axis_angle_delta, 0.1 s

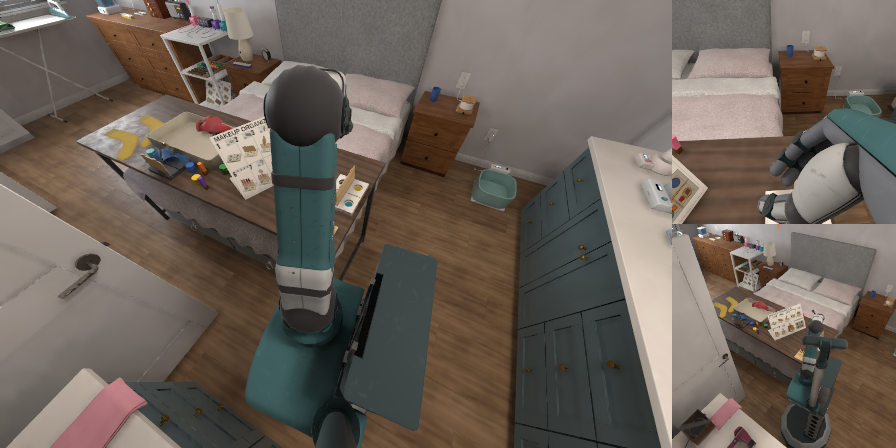R 232 -590 1156, 57 -20 -80, -50 -85 -14, 20, tips 15 29 125, 21 64 125, 5 65 125. Base. Head -70 55. Camera -35 105 1648, 20 -54 -82, -94 -34 0

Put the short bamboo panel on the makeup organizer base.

position: 0.0 0.0 0.0; rotation: -0.18 0.69 -0.70 0.1; gripper: 2.1; thumb: 0.0 0.0 0.0; index: 0.0 0.0 0.0
base: 0.0 0.0 0.4
head: 0.1 0.0
